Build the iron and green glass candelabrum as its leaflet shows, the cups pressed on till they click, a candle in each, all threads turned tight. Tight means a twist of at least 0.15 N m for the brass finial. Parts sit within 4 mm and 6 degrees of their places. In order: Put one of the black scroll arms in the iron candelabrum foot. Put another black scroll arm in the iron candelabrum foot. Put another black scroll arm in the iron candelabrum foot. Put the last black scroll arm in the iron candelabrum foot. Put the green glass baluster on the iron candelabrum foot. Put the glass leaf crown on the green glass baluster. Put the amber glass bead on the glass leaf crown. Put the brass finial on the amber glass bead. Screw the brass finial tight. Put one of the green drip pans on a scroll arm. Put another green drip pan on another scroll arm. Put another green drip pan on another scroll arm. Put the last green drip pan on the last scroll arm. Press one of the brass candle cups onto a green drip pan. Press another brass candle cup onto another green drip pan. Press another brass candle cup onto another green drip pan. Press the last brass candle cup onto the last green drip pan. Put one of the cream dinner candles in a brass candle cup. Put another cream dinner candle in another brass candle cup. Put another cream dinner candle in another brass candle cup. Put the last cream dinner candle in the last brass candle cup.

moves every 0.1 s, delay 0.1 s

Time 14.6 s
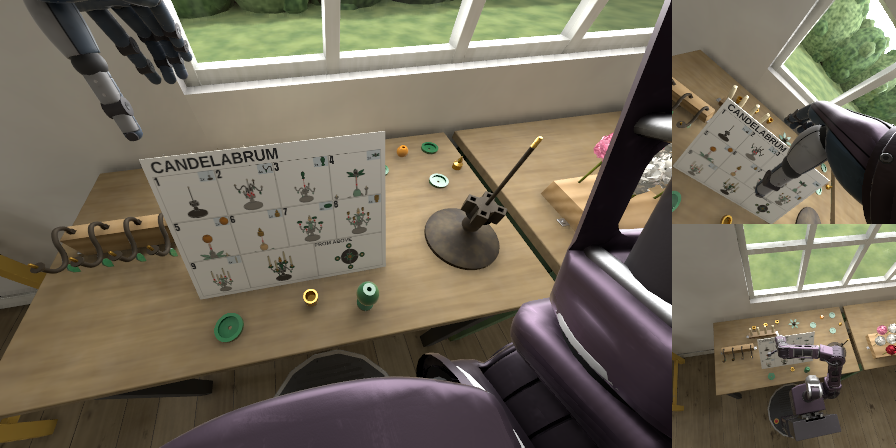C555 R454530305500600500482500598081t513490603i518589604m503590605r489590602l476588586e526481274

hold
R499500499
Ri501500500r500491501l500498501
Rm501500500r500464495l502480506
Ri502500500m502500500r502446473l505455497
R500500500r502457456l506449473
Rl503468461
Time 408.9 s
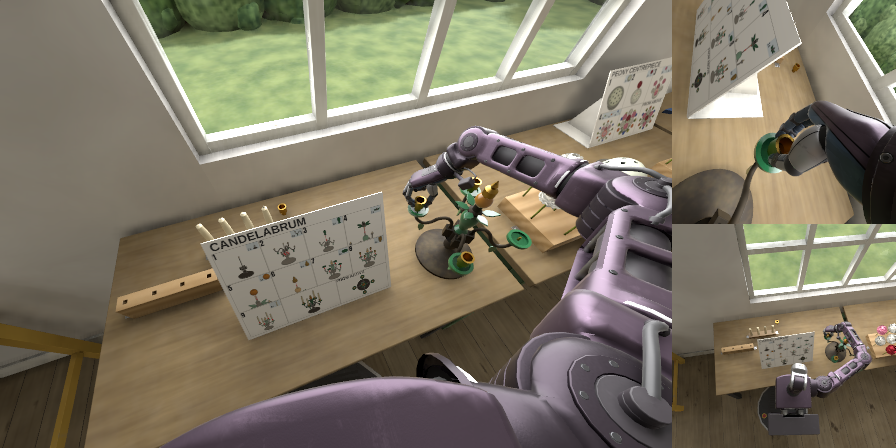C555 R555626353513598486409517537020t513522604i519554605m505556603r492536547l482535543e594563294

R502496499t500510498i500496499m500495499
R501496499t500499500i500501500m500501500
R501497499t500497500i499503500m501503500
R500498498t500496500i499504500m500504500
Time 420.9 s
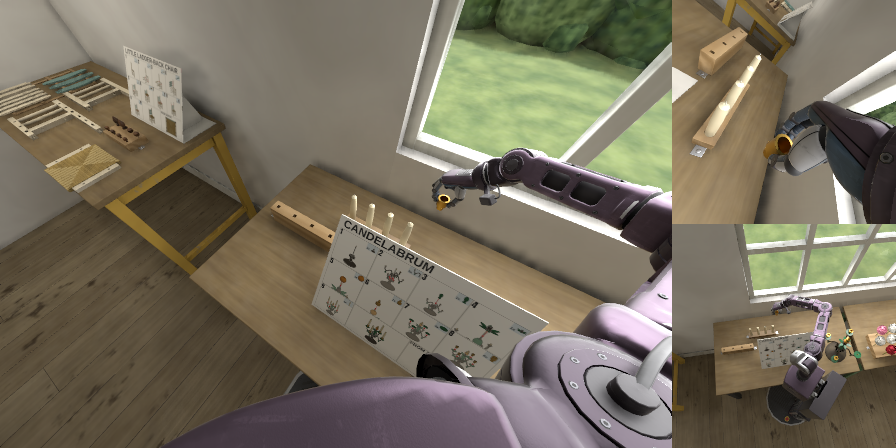C555 R571624353500600500433500574023t513521604i520557605m505557605r491536547l482535543e605559277

R499493499e500493500
R499485499e500486500
R499477499e500479500
R499472499e500475500
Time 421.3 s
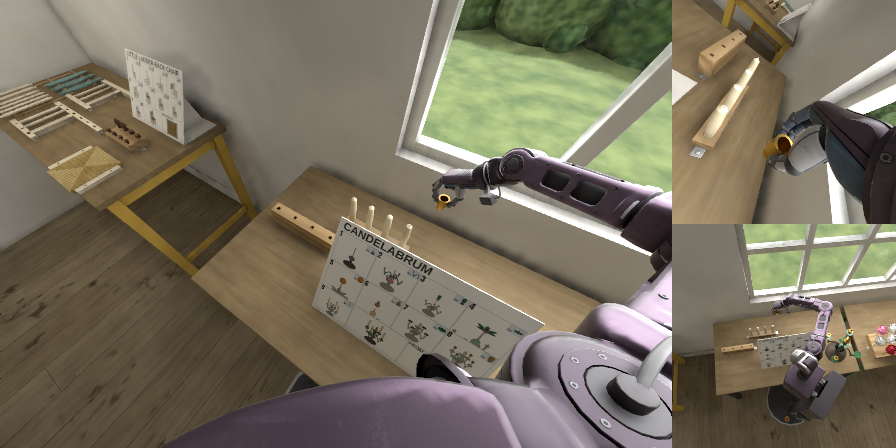C555 R571624353500600500433500574023t513521604i520557605m505557605r491536547l482535543e605559277

R499468499t499511497i499494498r500501500e501473499
R499472499e500476500
R499475499e500477500
R499475499e500476501
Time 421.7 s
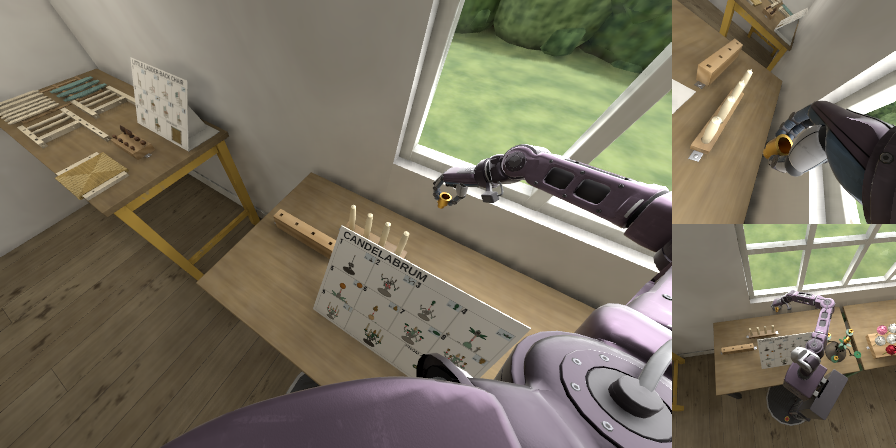C555 R571622353500600500433500574023t512521604i520556605m505557605r492536547l482535543e605559277

R499477499e500477501
R499478499e500479500
R499478499e500479501
R498480499e499481501
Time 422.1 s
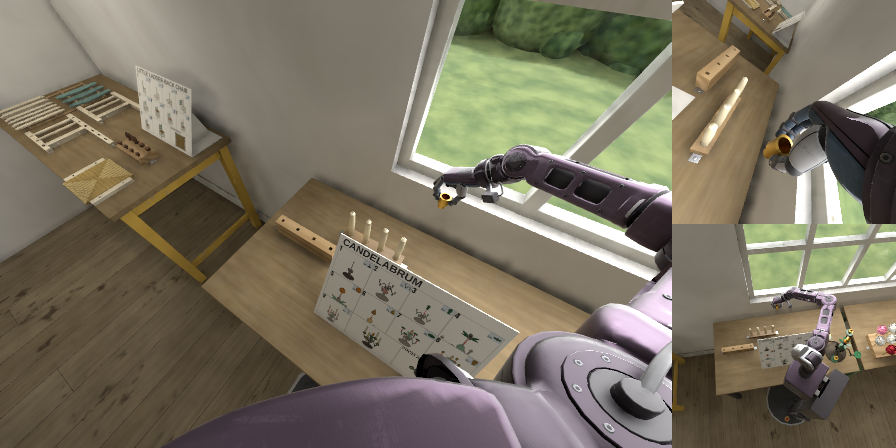C555 R571622353500600500433500574023t511521604i520556605m505557605r492536547l482535543e605560277

R498478499e499479501
R499478499e499477501
R499479500e499476502
R499487499e499484502
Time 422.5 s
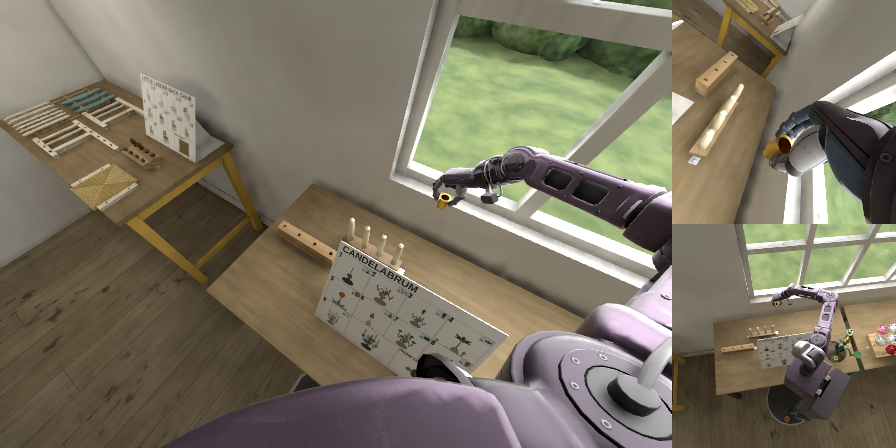C555 R571623353500600500433500574023t511521604i520556605m505557605r492536547l482535543e605560277

Rt502511498
R499498499
hold
hold
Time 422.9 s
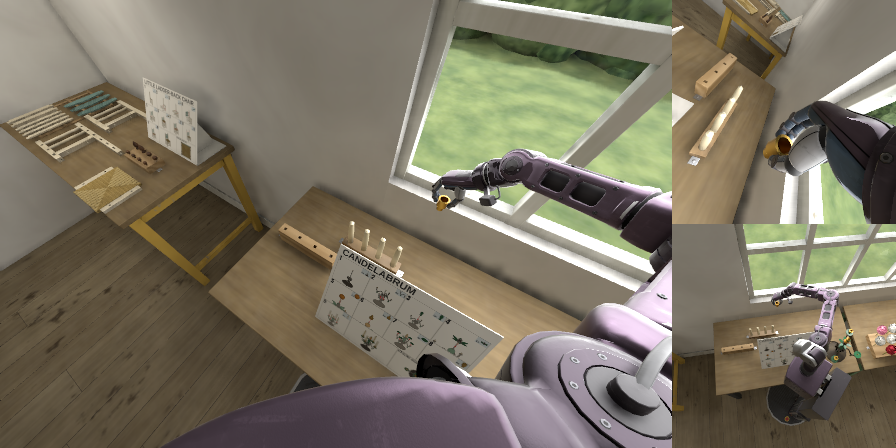C555 R571624353500600500433500574023t512521604i520556605m505556605r492536547l482535543e605559277

hold
B500500499
B500501495
B500502487
B500503479
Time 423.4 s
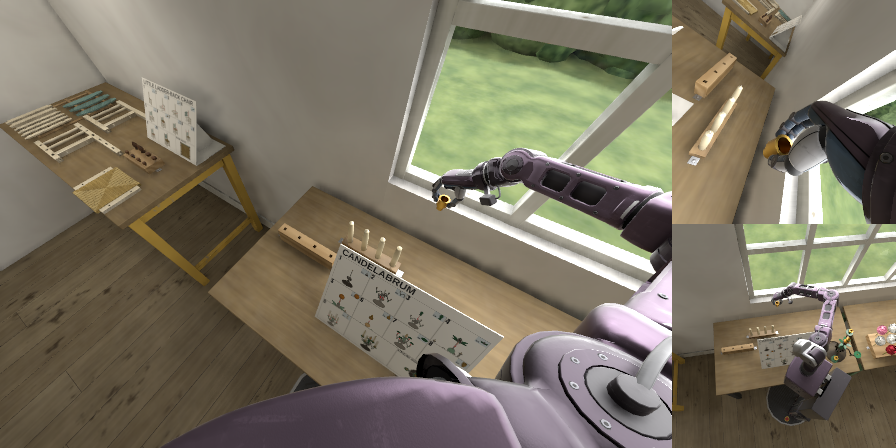C555 R571624353500600500433500574023t512521605i520556605m505556605r492536547l482535543e605559277

B501503471
B501504464
B501506457
B500507450
